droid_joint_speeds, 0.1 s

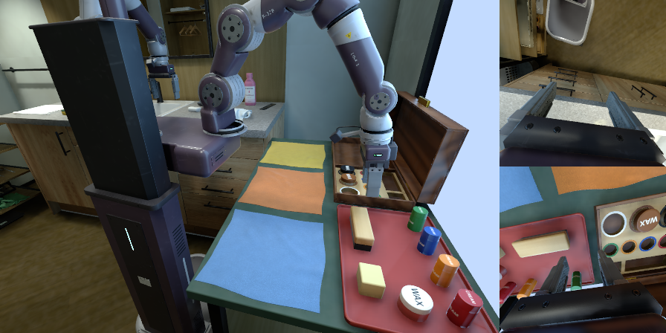R joints 90 25 30 94 3 26 -9, 62 -599 97, 2 -9 -100, 99 10 1, 55. L joints 6 -10 16 126 0 49 0, 306 214 256, -1 1 -100, -10 100 1, 94. Torso joints 700. Base. Camera -540 -509 431, 82 34 -45, 36 -93 -4

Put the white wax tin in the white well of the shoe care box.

[0.57, 0.24, -0.12, -0.31, 0.15, 0.21, -0.72, 0.41, 0.00, 0.00, 0.00, 0.00, 0.00, 0.00, 0.00, 0.00, 0.000, 0.000, 0.000, 0.00]
